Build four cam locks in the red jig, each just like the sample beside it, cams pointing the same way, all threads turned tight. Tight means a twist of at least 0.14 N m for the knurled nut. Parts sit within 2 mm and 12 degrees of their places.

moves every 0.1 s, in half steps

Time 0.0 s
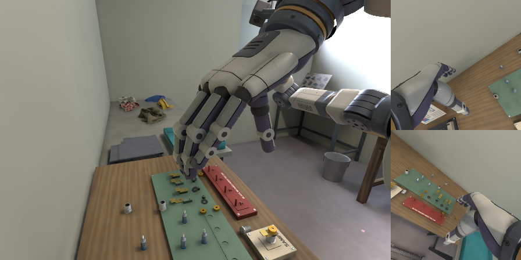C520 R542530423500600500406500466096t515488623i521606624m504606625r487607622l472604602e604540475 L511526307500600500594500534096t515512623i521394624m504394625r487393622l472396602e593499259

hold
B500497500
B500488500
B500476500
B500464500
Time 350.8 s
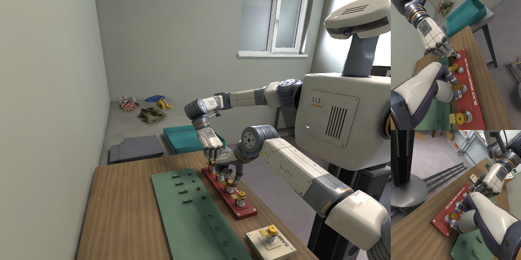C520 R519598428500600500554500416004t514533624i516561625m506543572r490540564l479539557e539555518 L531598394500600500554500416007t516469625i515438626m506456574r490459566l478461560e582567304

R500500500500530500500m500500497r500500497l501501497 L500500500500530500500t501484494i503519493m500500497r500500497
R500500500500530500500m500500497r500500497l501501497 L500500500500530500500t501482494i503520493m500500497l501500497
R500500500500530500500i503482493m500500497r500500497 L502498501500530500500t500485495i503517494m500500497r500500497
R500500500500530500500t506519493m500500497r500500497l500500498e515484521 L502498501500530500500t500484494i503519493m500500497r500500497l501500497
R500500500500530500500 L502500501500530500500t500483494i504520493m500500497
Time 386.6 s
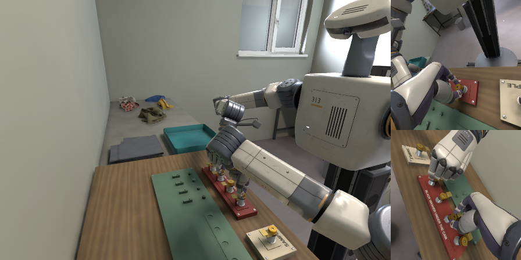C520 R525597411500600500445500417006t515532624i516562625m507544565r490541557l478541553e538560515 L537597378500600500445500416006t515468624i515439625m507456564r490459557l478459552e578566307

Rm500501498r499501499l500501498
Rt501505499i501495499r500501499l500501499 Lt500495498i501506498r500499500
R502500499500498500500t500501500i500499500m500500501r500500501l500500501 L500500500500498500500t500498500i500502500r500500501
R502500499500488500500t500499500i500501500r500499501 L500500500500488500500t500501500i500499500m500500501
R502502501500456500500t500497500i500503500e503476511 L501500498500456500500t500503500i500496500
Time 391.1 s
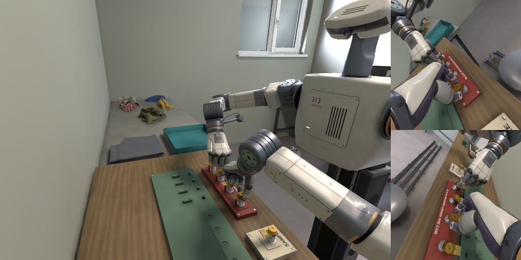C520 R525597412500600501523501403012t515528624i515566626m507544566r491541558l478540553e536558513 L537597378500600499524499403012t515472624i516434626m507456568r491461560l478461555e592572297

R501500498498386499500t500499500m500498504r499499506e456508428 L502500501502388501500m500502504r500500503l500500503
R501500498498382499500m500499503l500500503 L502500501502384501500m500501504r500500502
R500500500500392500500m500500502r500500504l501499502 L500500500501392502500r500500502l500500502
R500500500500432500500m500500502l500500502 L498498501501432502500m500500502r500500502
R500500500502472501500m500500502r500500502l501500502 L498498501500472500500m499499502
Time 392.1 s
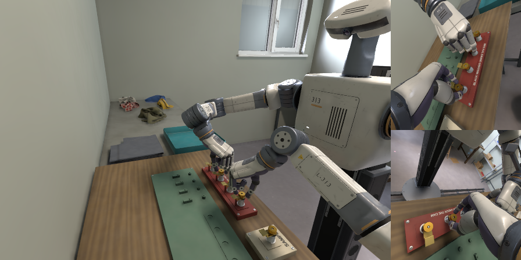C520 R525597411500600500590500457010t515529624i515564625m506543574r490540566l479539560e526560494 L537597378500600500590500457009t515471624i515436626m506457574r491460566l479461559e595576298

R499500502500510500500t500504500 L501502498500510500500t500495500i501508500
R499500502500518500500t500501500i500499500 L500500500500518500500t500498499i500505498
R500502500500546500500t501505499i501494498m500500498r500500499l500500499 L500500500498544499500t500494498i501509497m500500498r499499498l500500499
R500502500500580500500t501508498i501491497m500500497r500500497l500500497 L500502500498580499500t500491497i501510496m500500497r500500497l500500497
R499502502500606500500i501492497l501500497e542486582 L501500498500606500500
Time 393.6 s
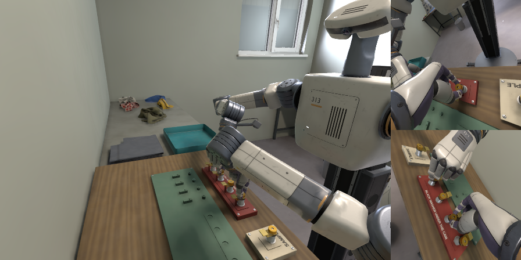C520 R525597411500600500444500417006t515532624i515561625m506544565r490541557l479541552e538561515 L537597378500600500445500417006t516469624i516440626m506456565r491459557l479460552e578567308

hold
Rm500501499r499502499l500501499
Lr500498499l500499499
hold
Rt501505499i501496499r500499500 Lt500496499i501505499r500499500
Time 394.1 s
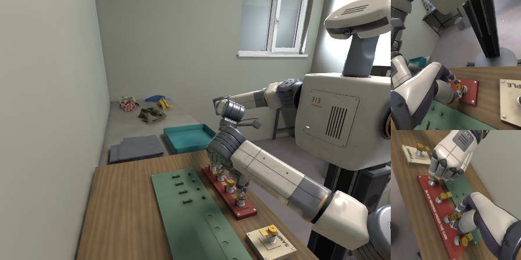C520 R525597411500600500445500417006t515531624i515561625m506545563r490543556l478542551e538561514 L537597378500600500445500416006t516469624i516440626m506455563r490457556l478458551e578567308

R502500501500498500500t501500500i500499500m500499500 L498500499500498500500t501500500i500501500r500501501l500501501
R502502501500476500500t500498500i500502500 L498500499500476500500t500502500i500498500
R502502501500440500500t500496500i499504500e505474514 L501500498500442500500t500504500i500496500
R500502500500414500500 L502500499500414500500
R498498499500406500500i500502500 L502500499500404500500
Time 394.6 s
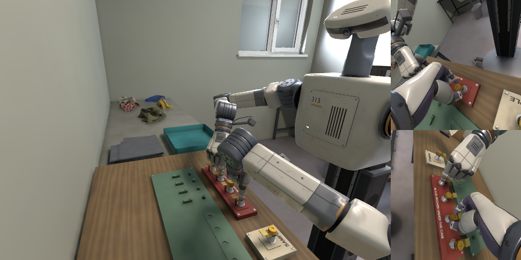C520 R525598411500600500476500403012t514528625i515565625m506544563r490542556l478542551e539557517 L537597378500600499476499403012t516472624i516436626m506455563r490458557l478459552e584569302

R498498499500404500500m500500501r500500501l500499501 L500500500500402500500t500499500
R498500499500398500500m500500502r501498503l500500503 L500500500500398500500t500499500i499498499m500501503r500501502l501500502
R500500500501390498500m500499507r500499506l500499503 L499502502501394502500e545526481
R501500498501384498500m500499505r500499504l501498506 L502500501501386502500r500501504l501501504e534538499
R501500498500382500500m500498505l501499503 L500500500502384501500t499500500m500502504r500501504l500501504
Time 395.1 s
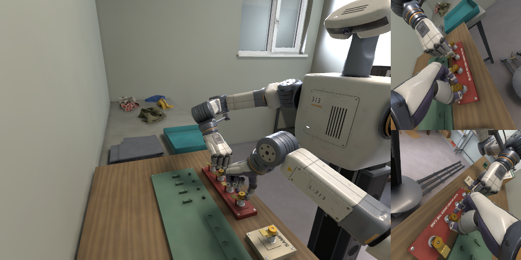C520 R525597411500600500561500421012t514527625i515566626m506543568r490540561l478540555e531559505 L537597378500600499561499421012t516472624i515433625m506456565r490459559l479460554e596574295

R500500500500398500500m500499504r500501504l500500503 L498498499502398501500i500501500m500500507r500500504l500501504
R500500500500440500500m500500502l500500502 L498500501499440502500i500501500m500500506r500500504l500501503
R499500502500478500500m500500502 Lm500499504r500500502l500500502
R501500502m500501502r500500502 L500500500m500500502r500500502
Rr500499501l501500501 L500500500500500500500m500500502
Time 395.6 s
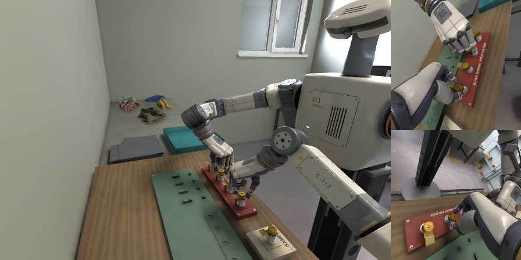C520 R525597411500600500590500457012t515527625i515566626m506542572r490541565l478540558e526560494 L537597378499600499590500457012t515472624i515434625m506457572r490460565l478461559e595578299

Ll501500501
Rm500501502l500499501 Lr500500501
Rt500506500i500495500 Lt500495500i500504500
R500500500500502500500 L500500500501502498500
R500500500500508500500t500506500i500494500 L500500500501508498500i500504500
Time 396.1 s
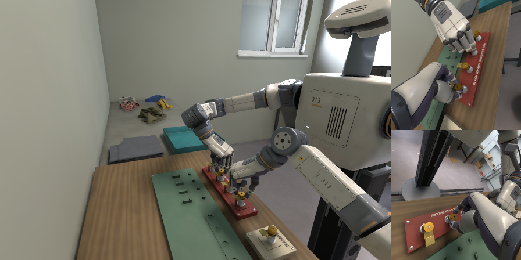C520 R525597411500600500590500456007t515531625i515562626m506543574r490540566l478539560e526560495 L537597378500600500590500456007t515469624i515437625m506457574r490460566l479461560e595578299

R500500500500516500500t500501499i500498499 L500500500500516500500t500496500i500505500
R500500500500534500500t501505498i501494498m500500499l501500499 L500500500500534500500t500498499i500502499
R500500500500568500500t501510497i501491497m500500497r500500497l501501497 L502500501500568500500t501494498i501506498m500500498r500500498l500500498
R500500500500598500500 L500500500500598500500t500491497i501508497m500500497r500500497
R499500502500612500500i501492498m500500497r500500497l501500497e544482583 L500498500500612500500t500492498m500500497l501500497
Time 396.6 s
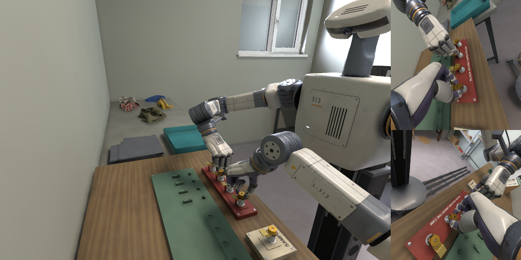C520 R525597411500600501555501416005t514532624i515561625m507544572r490540563l479540557e531560504 L537597378500600499555499417005t516467624i515438625m506457572r490460564l479461558e596574295

R499500502500614500500m500500497r500500497l501500498 L500498500500614500500m500500497r500500497e464484517
R499500502498610499500t502508498m500500497l500500498 L500498500500610500500m500500497r500500497l501500497
R500500500498604501500m500500497r500500497l500500498e529504537 L500498500500604500500m500500497
R500500500499602502500 L500500500501602498500m500500497r500500497l500500498
R500500500500600500500m500500497r500501497l500501498e504530493 L499498502501600498500m500500497l500500498
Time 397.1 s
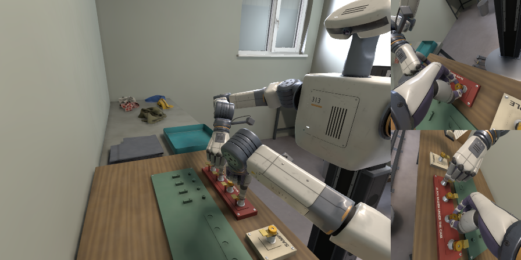C520 R525597411500600501466501406005t515532624i515562626m507544568r491540559l479539554e539558516 L537597378500600499467499406005t516467624i515438625m507456567r491460560l479461554e585570303

R498500499498574499500 L499498502500574500500m500500497r499500497l500500498
R498500499498536501500m500500497l500501498 L500498500500536500500
R500498500m500500497r499501498 Lt499492498m500499497r500499498l500499498
hold
L500500500
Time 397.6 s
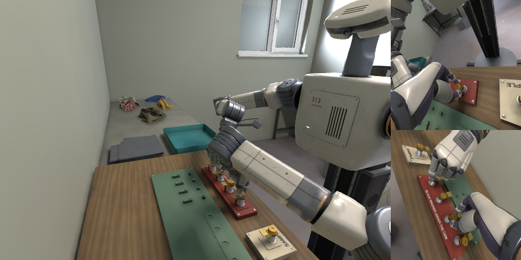C520 R525597411500600500445499417006t515532624i515561626m507544563r490542556l478541551e538561515 L537597378500600500445500417005t515467624i515438625m507456563r491459557l479460552e578568308

Rt501505498i501494498m500501499l500501500 Lt500495499i501505499
R500500500500498500500t500501500i500499500m500500501l500501500 L502500501500498500500t500499500i500501500m500500501
R500500500500486500500t500499500i500502500r500500501l500500501 L502500501500486500500t500502500i500498500r500501500l500500501
R502502501502452499500t500497500i499504500l500499500e501474513 L500500500500452500500t500503500i500497500
R502502501502420499500t500497500i500504500 L500500500499420502500
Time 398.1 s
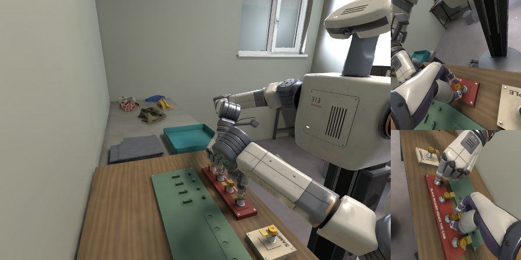C520 R525598411500600501463501407009t515530624i515564626m507544564r490542557l478541552e539559516 L537597378500600499464499407009t515470625i515435625m507455564r491460557l478460552e581569306

R498500499500404500500 L501500498499404502500i500499500
R498498499498400499500i500501500 L502502499502400501500t500502500m500500502r500500503l500500502
R498498499498396499500m500499503r500500502l501500502 L500500500502396501500l500500503
R500500500500392500500m500500506l501499503 L499500502502392501500m500503504
R501500498500386500500r500499506l501498504 L499500502500386500500m500502505r499499504l500500503
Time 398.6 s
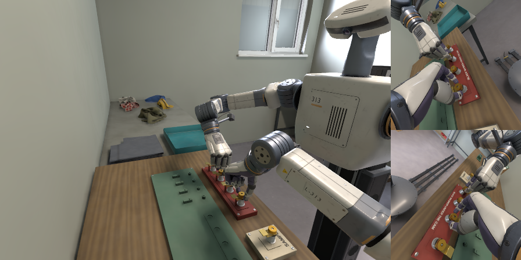C520 R525598411499600500549501413012t515528624i515566626m507543568r490541559l478540554e534558510 L537597378500600499550499413011t515472624i515435625m507457567r491460560l478460555e594572295

R501498498500382500500m499500503r500500504l501499505 L500500500500384500500i499499500r499500504
R501498498501392498500m499500502r500500504 L500498500501394502500r500500504
R500500500501430498500m500500502r500500502l500501503 L499498502501432502500m500500502r500500502l500500502
Rm500500502r500500502l500500502 L498500499500472500500m500500502r500500502
Rm500500502 Lm500500502
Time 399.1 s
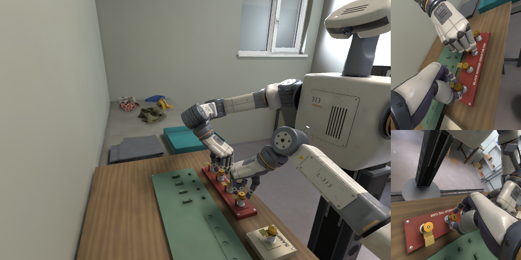C520 R525597411501600500590499457012t515528624i515566626m506543572r490541565l479539559e526560494 L537597378500600500590500457011t515472624i515434625m507458571r490460565l478460558e595576298

Rm500500502r500499501 L500500500m499500502l501501501
Rm500500502r500499501 L500500500500500500500m499499502
Rt500503500i500496500 Lt500497500i500502500m500498502l501501501
Rt500505500i500494500 L500500500500502500500t500495500i500505500
R500498500499504502500t500505500i500494500 L500500500500504500500t500495500m500499501
R499498502500510500500t500505500i501493500 L500500500500510500500t500495500i501505500
